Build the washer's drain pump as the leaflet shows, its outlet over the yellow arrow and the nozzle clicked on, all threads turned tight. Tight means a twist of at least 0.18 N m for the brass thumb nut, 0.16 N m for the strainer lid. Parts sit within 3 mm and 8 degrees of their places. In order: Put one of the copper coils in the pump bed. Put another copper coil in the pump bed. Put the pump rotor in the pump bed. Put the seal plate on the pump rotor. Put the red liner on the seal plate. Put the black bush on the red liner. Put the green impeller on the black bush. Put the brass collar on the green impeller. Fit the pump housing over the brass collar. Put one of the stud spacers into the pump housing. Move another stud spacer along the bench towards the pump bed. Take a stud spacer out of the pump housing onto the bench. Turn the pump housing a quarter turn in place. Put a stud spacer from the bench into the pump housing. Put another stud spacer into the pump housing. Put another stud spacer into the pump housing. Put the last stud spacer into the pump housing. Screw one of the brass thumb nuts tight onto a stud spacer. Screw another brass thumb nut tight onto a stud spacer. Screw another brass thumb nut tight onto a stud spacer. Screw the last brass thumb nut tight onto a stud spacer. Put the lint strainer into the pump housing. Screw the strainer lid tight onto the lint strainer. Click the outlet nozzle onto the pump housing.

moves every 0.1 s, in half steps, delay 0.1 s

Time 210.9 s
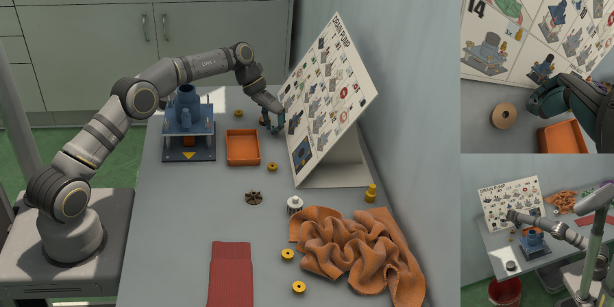C539 R525696517500600500579500438007t513530604i518552605m504548604e443647480

R498482499i499493498m500498500
R494466500500498500500
R482450502500492500500
R469442503500482500500i500492497m500497499
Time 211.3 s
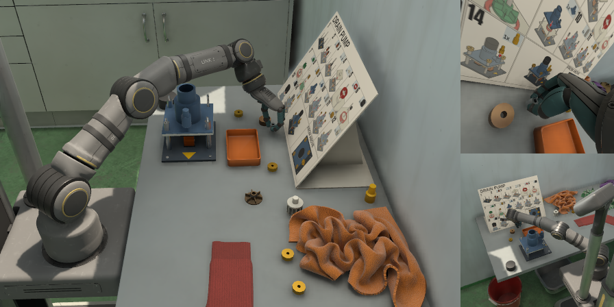C539 R524693517500600500579500439007t513530604i517552605m503548605e443647479

R445436508500472500500
R425430511500466500500
R408432515500460500500
R403438515500458500500
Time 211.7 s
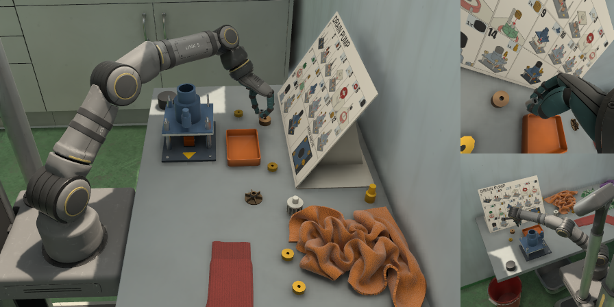C539 R515682519500600500588500452007t513530604i518551605m503547604e435635476

R403442515500456500500
R403444515500458500500
R402442515499458502500
R401444517499460502500
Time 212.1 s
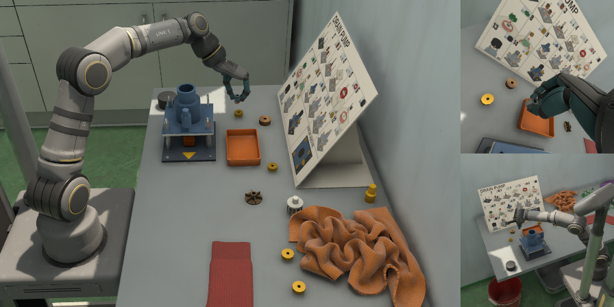C539 R498673522501600500597500476007t513530604i518551605m503547604e423622467

R411452514499464502500
R426466512500466500500
R450484506500474500500
R471498503500480500500
